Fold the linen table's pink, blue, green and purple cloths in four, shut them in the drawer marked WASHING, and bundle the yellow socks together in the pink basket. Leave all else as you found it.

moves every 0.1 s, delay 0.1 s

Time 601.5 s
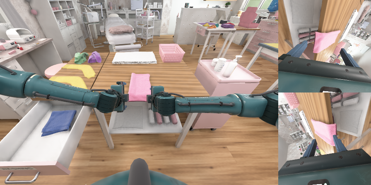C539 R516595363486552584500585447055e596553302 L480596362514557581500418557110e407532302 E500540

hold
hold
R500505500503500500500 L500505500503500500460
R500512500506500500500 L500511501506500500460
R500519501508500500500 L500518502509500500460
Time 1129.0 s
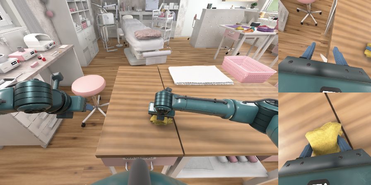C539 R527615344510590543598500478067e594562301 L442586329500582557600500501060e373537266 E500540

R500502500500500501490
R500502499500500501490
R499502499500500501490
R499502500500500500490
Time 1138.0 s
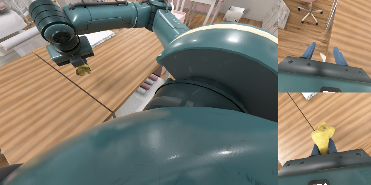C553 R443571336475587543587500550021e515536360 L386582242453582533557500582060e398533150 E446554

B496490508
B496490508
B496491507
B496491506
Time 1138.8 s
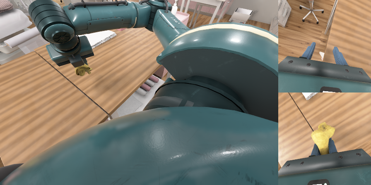C553 R443571337475587543587500550021e515536360 L386582242453582533557500582060e398533150 E446554

B498496503
B498497503
hold
hold
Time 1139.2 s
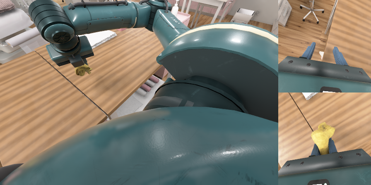C553 R443571337475587543587500550021e515536359 L386582242453582533557500582060e398533150 E446554

B500499500
B499498501
B499497502
B498496504
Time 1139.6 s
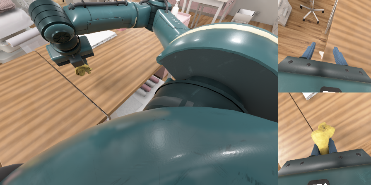C553 R443571337475587543587500550021e515536359 L386582242453582533557500582060e398533150 E446554

B498494504
B497493505
B497493505
B496492506
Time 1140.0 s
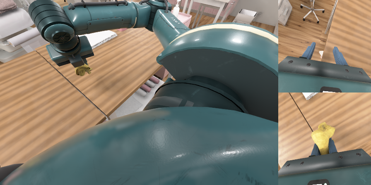C553 R443571336475587543587500550021e515536359 L386582242453582533557500582060e398533150 E446554

B496491507
B496491507
R500500500 B496491507
B496490507
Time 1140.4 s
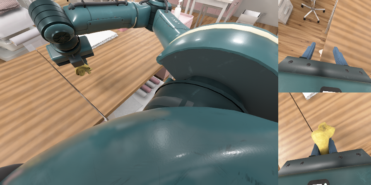C553 R443571337475587543587500550021e515536360 L386582242453582533557500582060e398533150 E446554

B496490508
B496490508
B496491507
B496491507
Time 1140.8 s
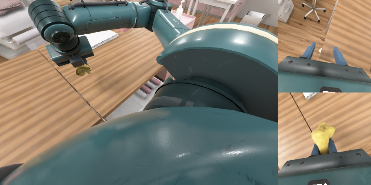C553 R443571336475587543587500550021e515536360 L386582242453582533557500582060e398533150 E446554

B496492506
B497493506
B497494505
B498494504
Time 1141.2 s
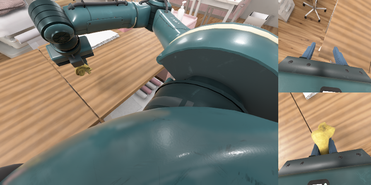C553 R443571336475587543587500550021e515536359 L386582242453582533557500582060e398533150 E446554

B498495503
B499496503
hold
hold
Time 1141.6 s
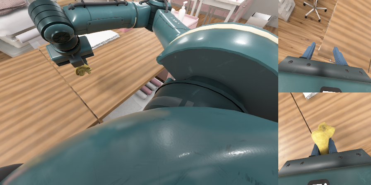C553 R443571336475587543587500550021e515536359 L386582242453582533557500582060e398533150 E446554

B499499501
hold
B498497502
B498496503
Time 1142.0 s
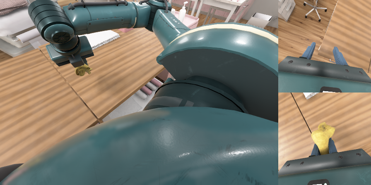C553 R443571337475587543587500550021e515536359 L386582242453582533557500582060e398533150 E446554

B498494504
B498494505
B497493505
B496492506
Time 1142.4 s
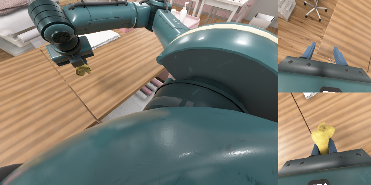C553 R443571336475587543587500550021e515536359 L386582242453582533557500582060e398533150 E446554

B496491506
B496491507
B496491507
B496491508
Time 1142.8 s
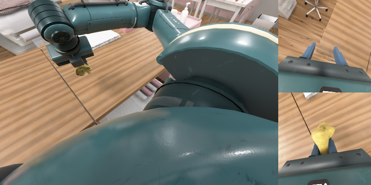C553 R443571337475587543587500550021e515536359 L386582242453582533557500582060e398533150 E446554

B496490508
B496490507
B496490507
B496491507
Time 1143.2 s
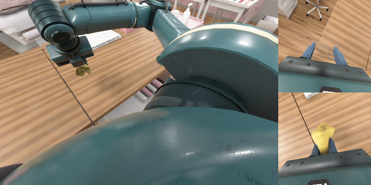C553 R443571336475587543587500550021e515536359 L386582242453582533557500582060e398533150 E446554

B496492507
B497493506
B497493505
B498494504
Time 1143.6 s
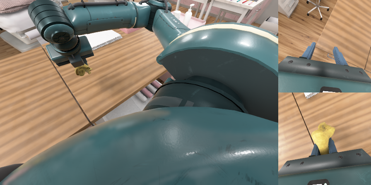C553 R443571337475587543587500550021e515536359 L386582242453582533557500582060e398533150 E446554

R500500500500499500500 B498495504
B498496503
B499497502
hold
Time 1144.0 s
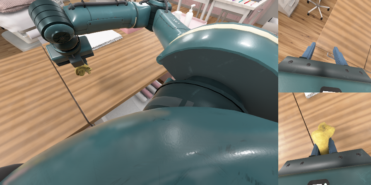C553 R443571337475587543587500550021e515536359 L386582242453582533557500582060e398533150 E446554

hold
B499499501
B498498502
B498496503
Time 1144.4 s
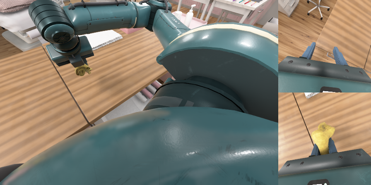C553 R443571337475587543587500550021e515536359 L386582242453582533557500582060e398533150 E446554

B498495504
B498494505
B497493505
B497492505
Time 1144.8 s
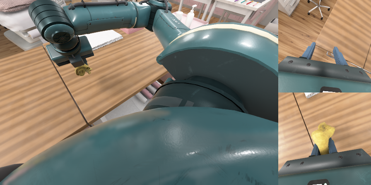C553 R443571337475587543587500550021e515536359 L386582242453582533557500582060e398533150 E446554

B496492506
B496491507
B496491507
B496490507
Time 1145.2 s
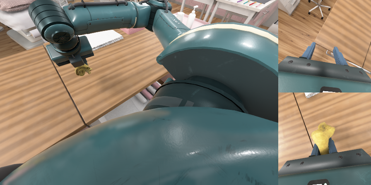C553 R443571337475587543587500550021e515536359 L386582242453582533557500582060e398533150 E446554

B496490508
B496490508
B496491507
B496491507
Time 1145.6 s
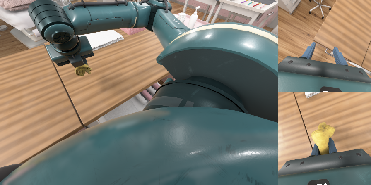C553 R443571337475587543587500550021e515536359 L386582242453582533557500582060e398533150 E446554

B496491507
B497492506
B497493505
B497494505
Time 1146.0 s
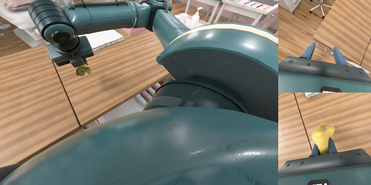C553 R443571336475587543587500550021e515536359 L386582242453582533557500582060e398533150 E446554

B497495504
B498496503
B499497502
hold
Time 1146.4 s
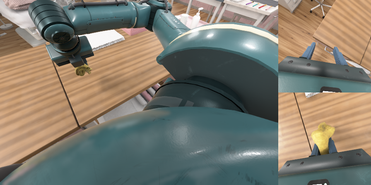C553 R443571337475587543587500550021e515536359 L386582242453582533557500582060e398533150 E446554

B500499501
B500499501
B499498502
B498497502
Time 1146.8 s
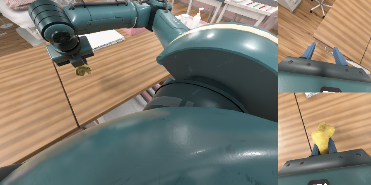C553 R443571337475587543587500550021e515536359 L386582242453582533557500582060e398533150 E446554

B498495503
B498494504
B497493505
B497493506
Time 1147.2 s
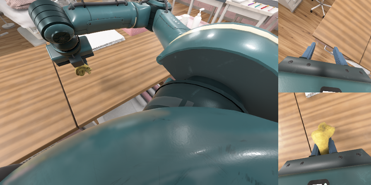C553 R443571336475587543587500550021e515536359 L386582242453582533557500582060e398533150 E446554

B496492506
B496492507
B496491507
B496490507
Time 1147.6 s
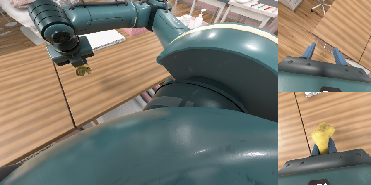C553 R443571337475587543587500550021e515536359 L386582242453582533557500582060e398533150 E446554

B496490507
B496490508
B496491508
B496491507
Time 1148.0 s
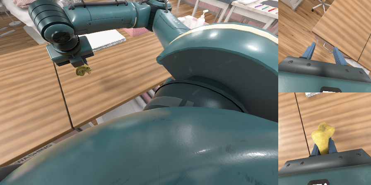C553 R443571337475587543587500550021e515536359 L386582242453582533557500582060e398533150 E446554

B496491506
B496491506
B497492506
B497493505
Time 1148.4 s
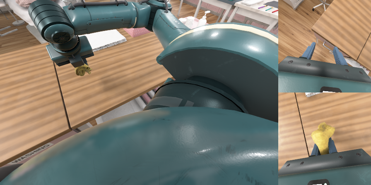C553 R443571337475587543587500550021e515536359 L386582242453582533557500582060e398533150 E446554

B498494505
B498496504
B499497503
B499498502
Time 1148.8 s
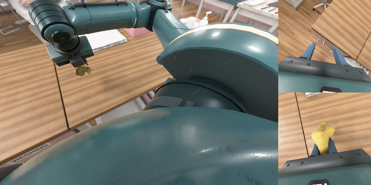C553 R443571337475587543587500550021e515536359 L386582242453582533557500582060e398533150 E446554

hold
B499499500
B499498500
B499497502
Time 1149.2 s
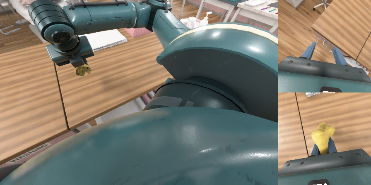C553 R443571337475587543587500550021e515536359 L386582242453582533557500582060e398533150 E446554

B499496503
B498495504
B497494505
B497493505
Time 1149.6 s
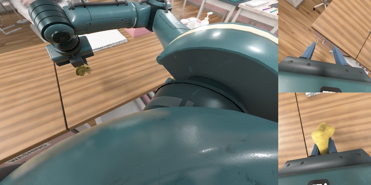C553 R443571337475587543587500550021e515536359 L386582242453582533557500582060e398533150 E446554

B497493506
B496492506
B496491507
B496490507
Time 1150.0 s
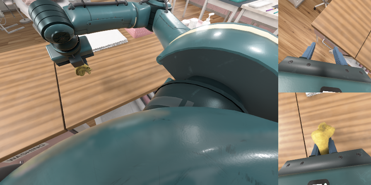C553 R443571337475587543587500550021e515536359 L386582242453582533557500582060e398533150 E446554

B496490508
B496490508
B496491507
B496491507
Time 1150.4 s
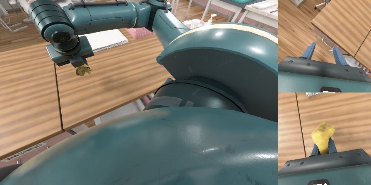C553 R443571337475587543587500550021e515536359 L386582242453582533557500582060e398533150 E446554

B496491507
B496491507
B497492506
B497493505
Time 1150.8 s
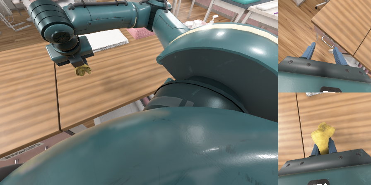C553 R443571337475587543587500550021e515536359 L386582242453582533557500582060e398533150 E446554

B497494504
B498495503
B499496503
hold
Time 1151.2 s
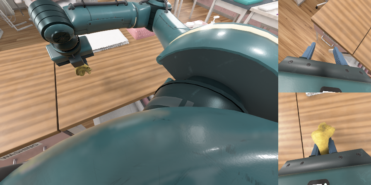C553 R443571336475587543587500550021e515536359 L386582242453582533557500582060e398533150 E446554

B499499501
hold
B499499501
B499498502
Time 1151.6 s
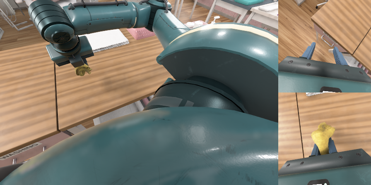C553 R443571337475587543587500550021e515536359 L386582242453582533557500582060e398533150 E446554

B498496503
B498495504
B498494505
B497493505
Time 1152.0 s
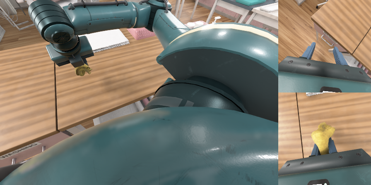C553 R443571337475587543587500550021e515536359 L386582242453582533557500582060e398533150 E446554

B496492506
B496491506
B496491507
B496491507
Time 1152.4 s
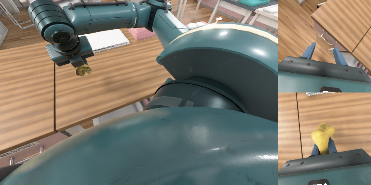C553 R443571336475587543587500550021e515536359 L386582242453582533557500582060e398533150 E446554

B496490508
B496490508
B496490507
B496491507
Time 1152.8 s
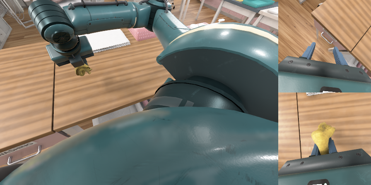C553 R443571337475587543587500550021e515536359 L386582242453582533557500582060e398533150 E446554

B496491507
B496492506
B497492506
B497493505
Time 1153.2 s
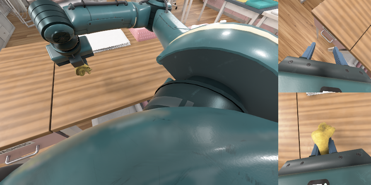C553 R443571337475587543587500550021e515536359 L386582242453582533557500582060e398533150 E446554

B498494505
B498495504
B498496503
hold
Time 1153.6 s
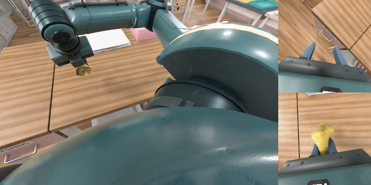C553 R443571337475587543587500550021e515536359 L386582242453582533557500582060e398533150 E446554

hold
B500499501
hold
B499497502
